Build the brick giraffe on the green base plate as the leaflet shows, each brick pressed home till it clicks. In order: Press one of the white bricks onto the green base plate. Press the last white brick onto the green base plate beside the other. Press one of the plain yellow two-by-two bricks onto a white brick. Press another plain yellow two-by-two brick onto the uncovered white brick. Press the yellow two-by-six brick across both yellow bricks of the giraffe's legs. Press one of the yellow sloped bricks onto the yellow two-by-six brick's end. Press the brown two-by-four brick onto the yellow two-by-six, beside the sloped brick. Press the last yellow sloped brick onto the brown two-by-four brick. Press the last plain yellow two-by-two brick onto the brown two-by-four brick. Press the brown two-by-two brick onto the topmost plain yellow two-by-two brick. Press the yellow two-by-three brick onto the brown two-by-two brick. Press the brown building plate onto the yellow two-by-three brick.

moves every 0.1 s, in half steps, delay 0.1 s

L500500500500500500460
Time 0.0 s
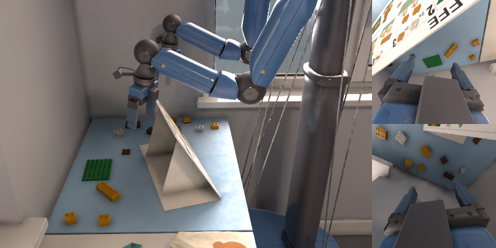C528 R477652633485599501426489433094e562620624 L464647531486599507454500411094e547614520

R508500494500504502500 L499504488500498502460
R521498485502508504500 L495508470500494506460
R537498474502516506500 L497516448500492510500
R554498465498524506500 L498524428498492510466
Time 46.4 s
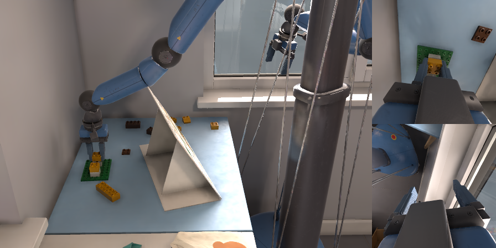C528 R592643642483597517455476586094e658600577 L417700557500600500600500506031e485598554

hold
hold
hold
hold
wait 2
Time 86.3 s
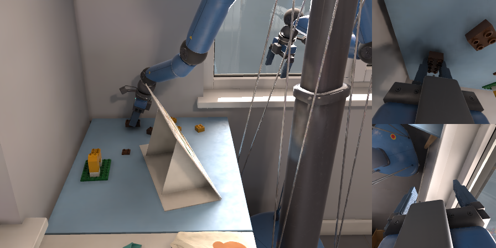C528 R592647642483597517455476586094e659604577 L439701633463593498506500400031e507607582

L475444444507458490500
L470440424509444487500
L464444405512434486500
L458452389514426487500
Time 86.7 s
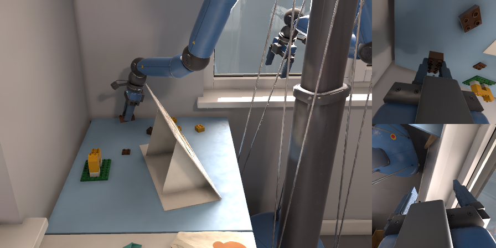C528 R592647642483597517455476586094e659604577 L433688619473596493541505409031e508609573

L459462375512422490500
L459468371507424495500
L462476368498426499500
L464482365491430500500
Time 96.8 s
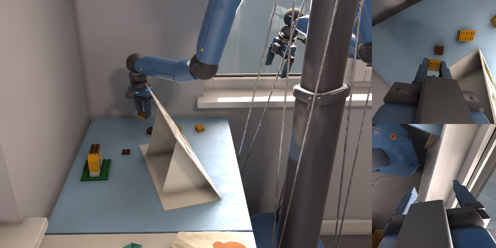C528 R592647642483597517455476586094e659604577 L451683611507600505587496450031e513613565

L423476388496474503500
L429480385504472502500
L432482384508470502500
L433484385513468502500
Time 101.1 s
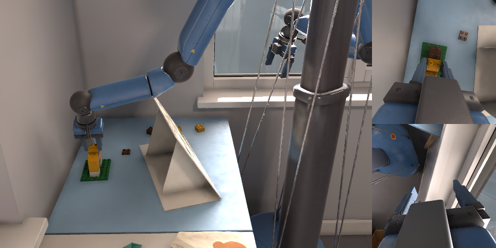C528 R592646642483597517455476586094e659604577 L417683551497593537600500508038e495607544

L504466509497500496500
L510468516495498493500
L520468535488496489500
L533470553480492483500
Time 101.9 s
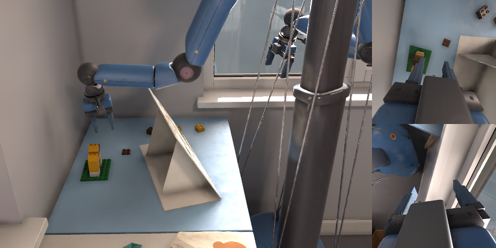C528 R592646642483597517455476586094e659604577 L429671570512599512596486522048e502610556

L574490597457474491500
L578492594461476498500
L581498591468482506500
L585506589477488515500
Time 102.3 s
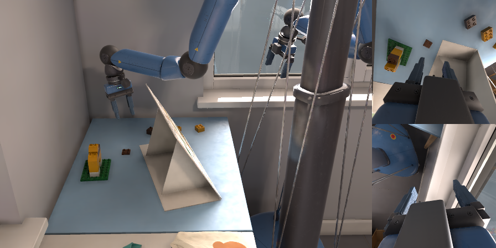C528 R592647642483597517455476586094e659604577 L446669591516597483590493543048e509611566

L590518582491494522500
L597526574502500526500
L601534566514504525500
L605540558524506524500
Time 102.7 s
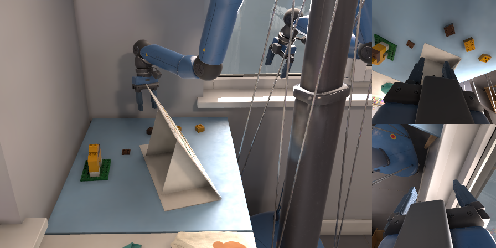C528 R592647642483597517455477586094e659604577 L466674609499597477588511546048e525615563

L609544551532506521500
L610544548537504515500
L610544541539504507500
L603542535537504503500
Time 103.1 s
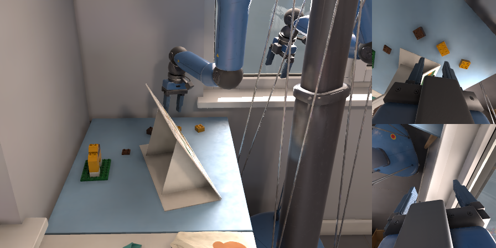C528 R592646642483597517455476586094e659604577 L491683620485599500588514546048e537616547

L589538528532502499500
L573536520527500496500
L552532513519500494500
L534524508513500496500
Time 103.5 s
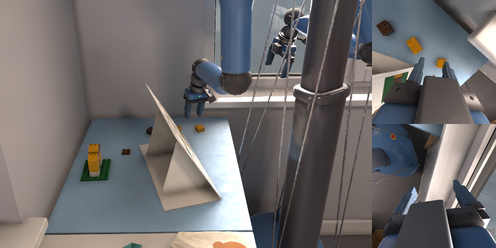C528 R592646642483597517455476586094e659604577 L509691625485597521588504547048e538615537

L518516505508500497500
L509512500
L504508500
hold
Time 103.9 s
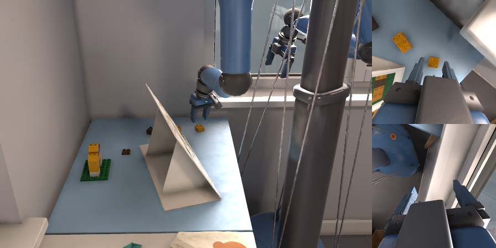C528 R592646642483597517455476586094e659604577 L513695625486596525589501547048e538615536

hold
hold
hold
L497514501
L497530501
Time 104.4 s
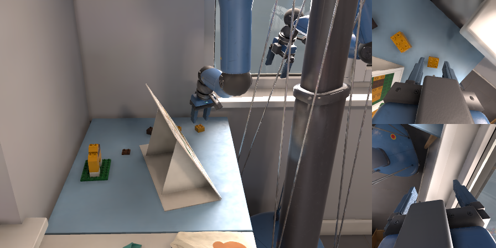C528 R592646642483597517455476586094e659604577 L512696626486596526589500546048e538615537

L499538502500498500500
L499538502500498500472
L499530502
L500518500
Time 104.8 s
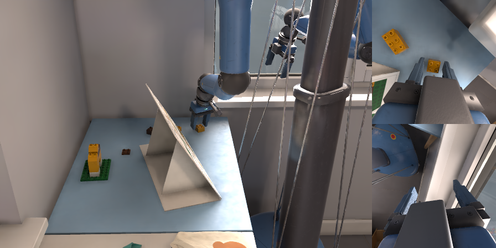C528 R592647642483597517455476586094e659604577 L512704626486596525588500547048e537615540

hold
hold
L500500500500500500464
hold
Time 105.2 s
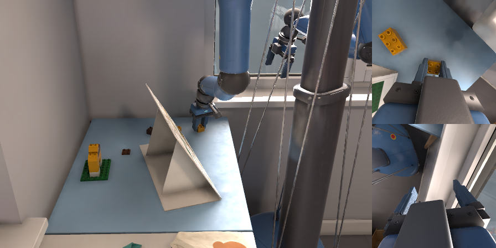C528 R592646642483597517455476586094e659604577 L512705626486596525588500547031e537615540

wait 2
L500492500
L500484500
L496478500
L491472500
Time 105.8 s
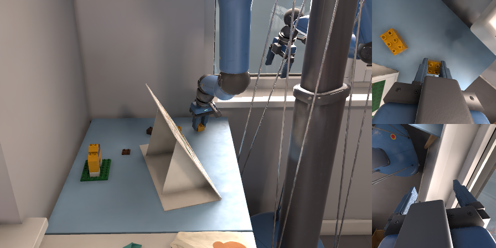C528 R592647642483597517455476586094e659604577 L512703626486596525588500547031e538615539

L483466498496500503500
L473462495492500503500
L459460492489500503500
L445460490485500503500
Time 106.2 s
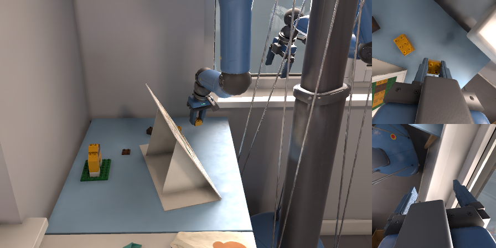C528 R592646642483597517455476586094e659604577 L507695625485596522588503547031e538615540

L434460484480500503500
L426460478479500502500
L422462473476498499500
L419462470474498498500
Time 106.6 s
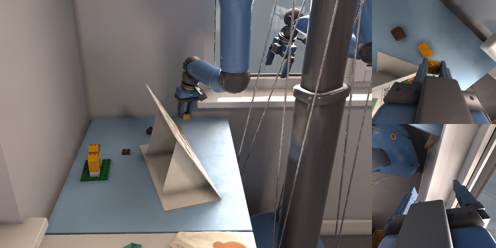C528 R592646642483597517455476586094e659604577 L492686621484598508588511546031e537616547

L418462467471498494500
L419462465471498490500
L422464464473498486500
L423466462477498484500
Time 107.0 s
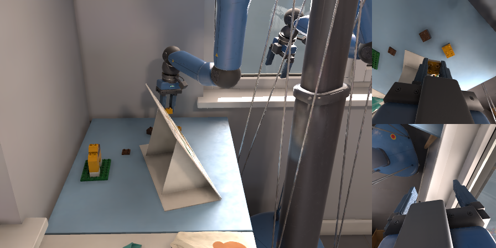C528 R592646642483597517455476586094e659604577 L475678614490599488588514545031e528616559

L423468458482498482500
L427472454488500480500
L430476448495502479500
L432480445501504480500
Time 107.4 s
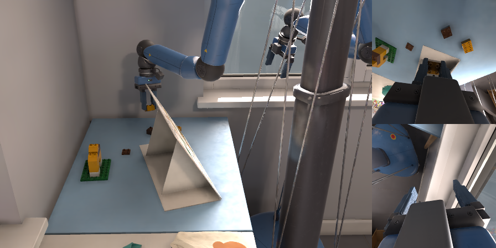C528 R592647642483597517455476586094e659604577 L458671604505597477590506544031e515613567

L434486441507506486500
L435492439514510489500
L437498438521514495500
L438502437525516499500
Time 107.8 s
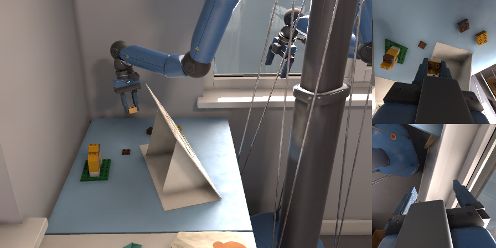C528 R592647642483597517455476586094e659604577 L443669591515598484592492538031e506611565

L441504436529516504500
L441506436530518507500
L443506437530518511500
L443504439529518513500
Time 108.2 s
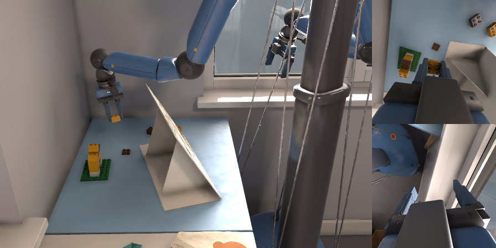C528 R592646642483597517455476586094e659604577 L430670577511599505597488523031e501610557

L450504445526514516500
L459506449521512515500
L468512457516510513500
L474514467512506511500
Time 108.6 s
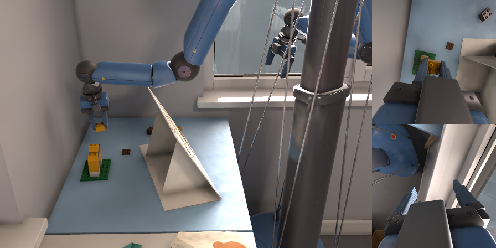C528 R592646642483597517455476586094e659604577 L420672564502597523599495511031e498608551

L482518477510504507500
L489520486504502505500
L493518492501500503500
L497516496501500503500
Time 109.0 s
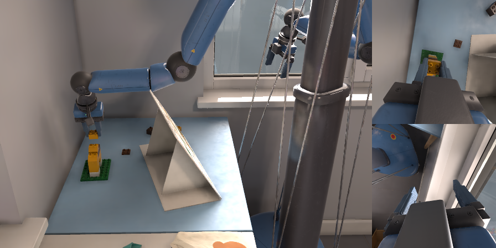C528 R592646642483597517455476586094e659604577 L416676560498596529600499508031e496607549

L499512497
L503508499
hold
L500500500
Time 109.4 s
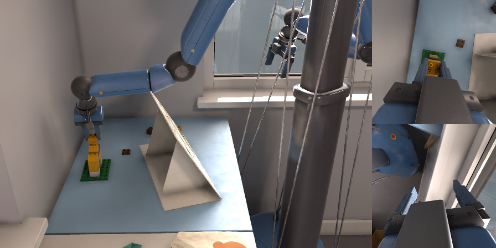C528 R592646642483597517455476586094e659604577 L416678560497596529600500508031e496608549

hold
hold
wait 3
L502508501
L504516502
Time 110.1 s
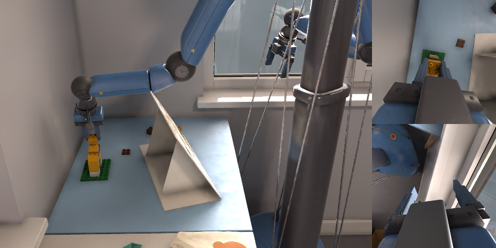C528 R592646642483597517455476586094e659604577 L416679560497596529600500508031e496607549

L503516499
L501514498
L501510498
L501508498
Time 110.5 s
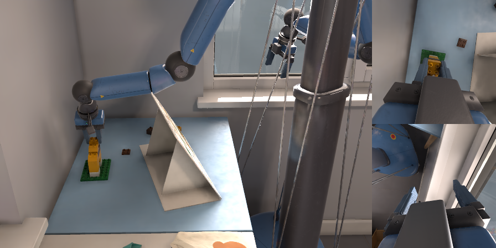C528 R592646642483597517455476586094e659604577 L416682559497596529600500508031e495607549

L501506498
L500506500
L500510500
L500514500
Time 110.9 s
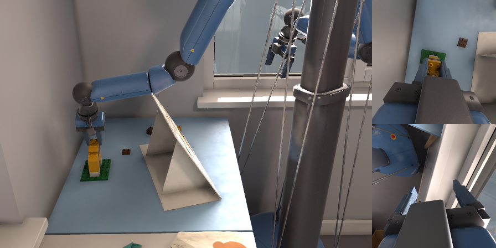C528 R593646642483597517455476586094e659604577 L416684559497596529600500508031e495607549

L502516501
L502518501
hold
hold
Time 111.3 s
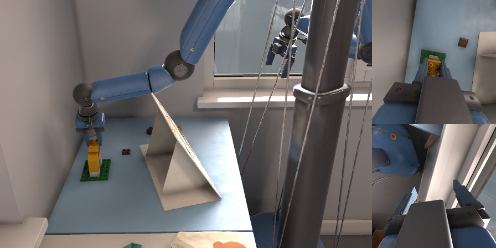C528 R593647642482597517455476586094e659604577 L416684559497596529600501508031e494607549

hold
L502508501500500500510
L500500500500500500507
hold
hold
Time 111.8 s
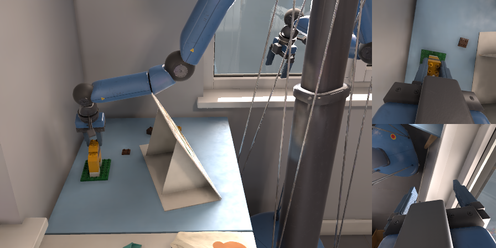C528 R592647642483597517455476586094e659604577 L416684559497596529600500508039e495607549

hold
L502496501
hold
hold
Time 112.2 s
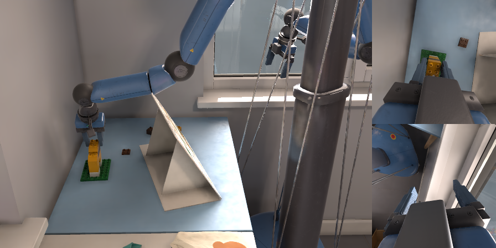C528 R593646642483597517455476586094e659604577 L416684559497596529600501508038e495607549

hold
L500492500500500500510
L500484500
L500476500
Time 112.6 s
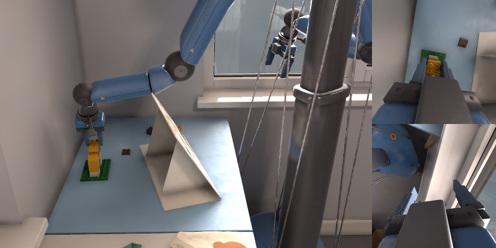C528 R592646642483597517455476586094e659604577 L416683559497596529600501508038e496607549

L500470504498498499500
L502468510496496498500
L505472516495492497500
L510480525493486496500
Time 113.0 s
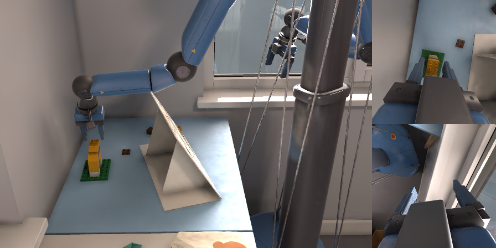C528 R592646642483597517455476586094e659604577 L417677561497596527599500510048e498608550

L512490533489480495500
L516500548485474494500
L521510560483466494500
L525516569483460494500
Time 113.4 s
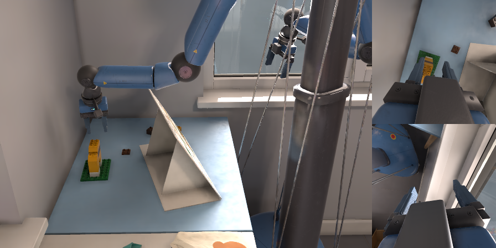C528 R592646642483597517455476586094e659604577 L420675570497598517596498528048e501610555

L527518575484456492500
L530520578485452490500
L532522582485450490500
L538520580485450490500
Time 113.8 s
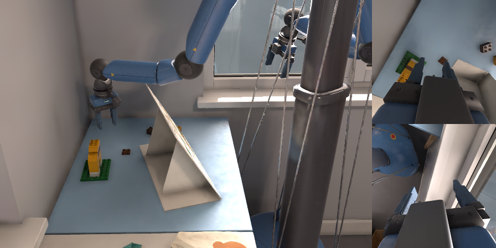C528 R592646642483597517455476586094e659604577 L426680587500600504581498559048e501609563

L544518577484450492500
L548516572483454498500
L552514565484462505500
L556516558491472513500
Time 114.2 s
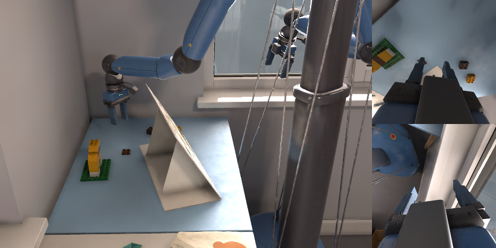C528 R592646642483597517455476586094e659604577 L436684603504600491555505583048e503608571

L559518551497480519500
L561518543507488522500
L558518536515496523500
L555516528520500522500
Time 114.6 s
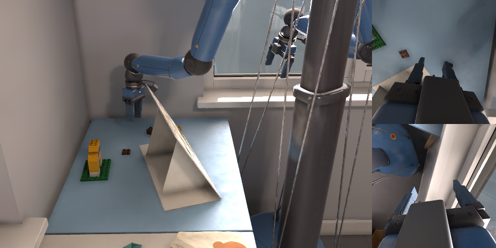C528 R592647642483597517455476586094e659604577 L449688614490599491542512590048e516613568

L549514523524504519500
L539516516521506515500
L530516511519504512500
L520514508514502507500
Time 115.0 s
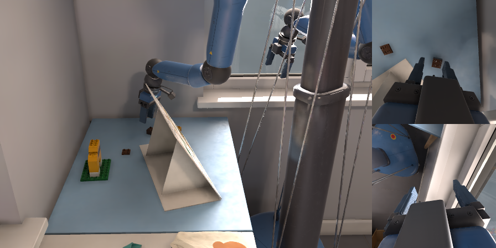C528 R593646642483597517455476586094e659604577 L459691619477597507543504590048e528616558

L512512504507502504500
L504508502504502502500
L502506501
hold
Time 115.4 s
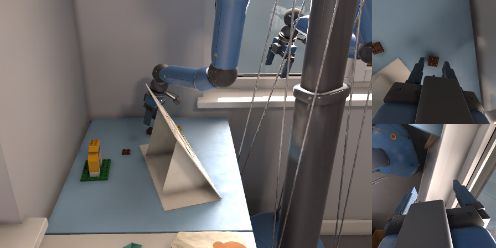C528 R592646642483597517455476586094e659604577 L461693620474596513545500590048e530616557

hold
hold
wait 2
L501518498
L501534498
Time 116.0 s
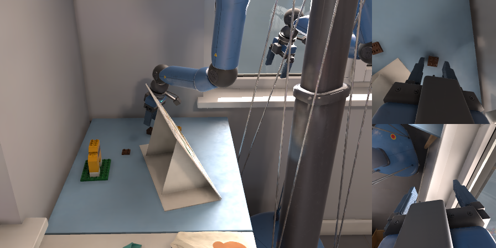C528 R592646642483597517455476586094e659604577 L461695620474596513545500590048e530616557

L501540498
L501538498500500500472
L500528500
L500518500
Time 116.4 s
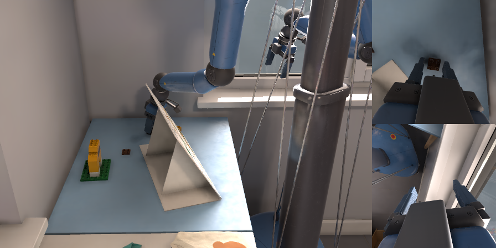C528 R592646642483597517455476586094e659604577 L461703619474596513544500590048e528616558

hold
hold
L500500500500500500490
L500500500500500500490
L500500500500500500490
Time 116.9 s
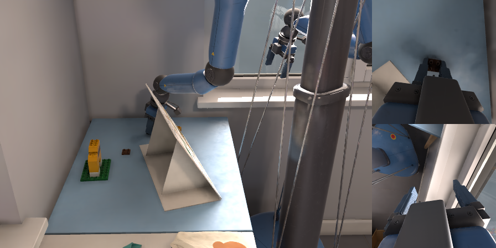C528 R592646642483597517455476586094e659604577 L461704619474596513544500590031e527616559

hold
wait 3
L498482499
L492464498498496499500
L478454491491484495500
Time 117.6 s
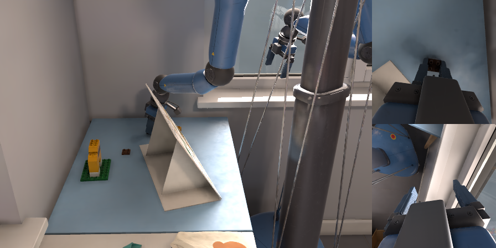C528 R592647642483597517455476586094e659604577 L461702619474596513544500590031e528616559

L460450482487472491500
L445444467486460488500
L433438452487448486500
L423440436492440485500
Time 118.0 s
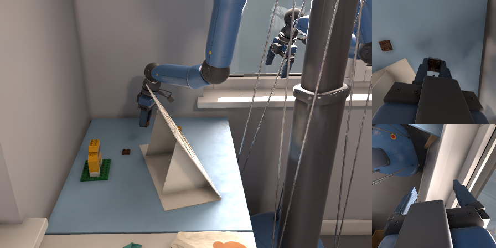C528 R592647642483597517455476586094e659604577 L451690613480598498521506598031e520614564

L420448420497438485500
L421456408503446490500
L424460398508460497500
L432464391511480505500
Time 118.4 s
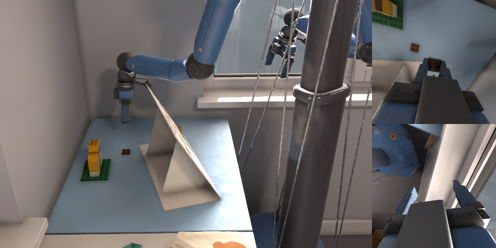C528 R592647642483597517455476586094e659604577 L434679595492599493479505598031e509612563

L438466389510498512500
L446470391504510518500
L455476400498518521500
L466490417494520520500
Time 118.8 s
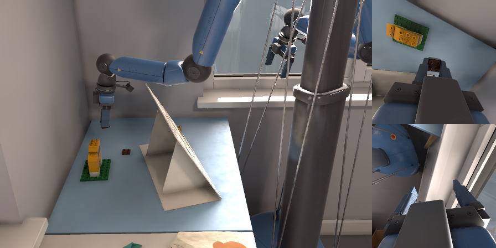C528 R592646642483597517455476586094e659604577 L421672571482598499479497598031e510613556

L477502436494518517500
L485512459494514512500
L492514476496508507500
L495514488498504504500
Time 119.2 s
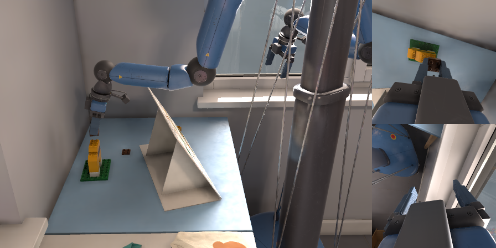C528 R592646642483597517455476586094e659604577 L416673559472596498491500600031e513613554

L497514496
L500510500
hold
hold
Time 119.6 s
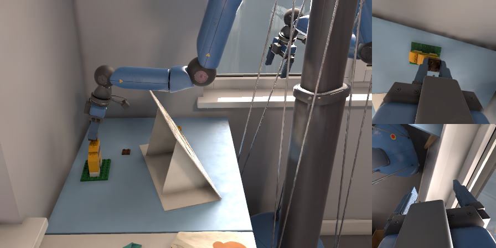C528 R592646642483597517455476586094e659604577 L416676557471596498492500600031e513613553

hold
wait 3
L501504498
L503510499
L503510499
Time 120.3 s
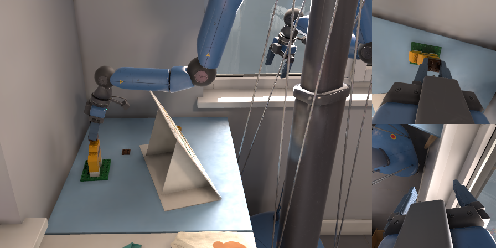C528 R592646642483597517455476586094e659604577 L416677557471596498492500600031e513613553

L500506500
L500504500
L500506500
L500510500
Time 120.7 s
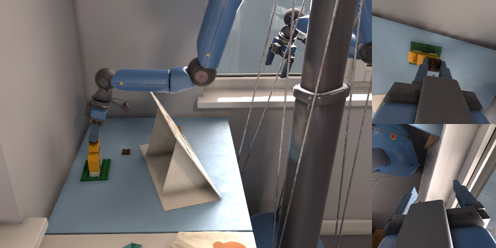C528 R592646642483597517455476586094e659604577 L416678557471596498492500600031e513613553

L500512500
L500518500
L500520500
hold
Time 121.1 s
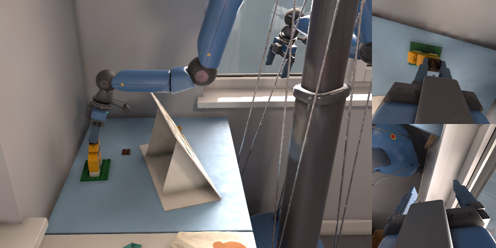C528 R593647642482597517455476586094e659604577 L416679557470595498492500600031e512613553

hold
hold
L500508500501500498510
L500500500500500500507
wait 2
